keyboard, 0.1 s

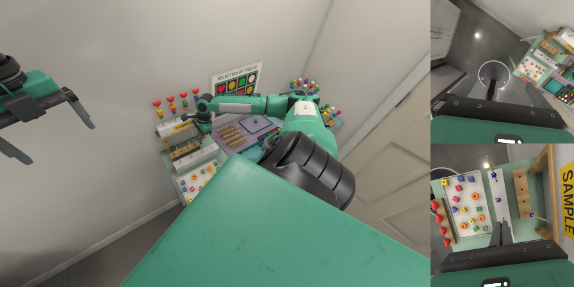R -79 616 567, -18 98 -11, -53 0 85, 3. L -323 248 229, 0 100 0, 59 0 80, 110. Camera 775, 0 75 66, 100 0 0

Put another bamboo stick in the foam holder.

R> f7 x3
